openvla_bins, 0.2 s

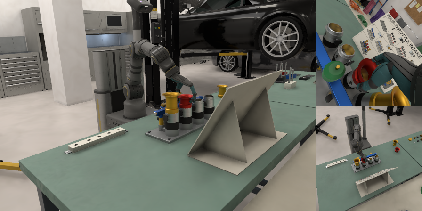R 118 -27 1072, 4 95 30, 91 9 -40, 55, tips 12 3 105, 18 77 107, 3 65 105. Base. Camera 419, -4 -96 -28

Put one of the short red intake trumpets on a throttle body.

127 125 128 129 128 129 128 128 128 128 128 128 128 128 128 128 128 128 128
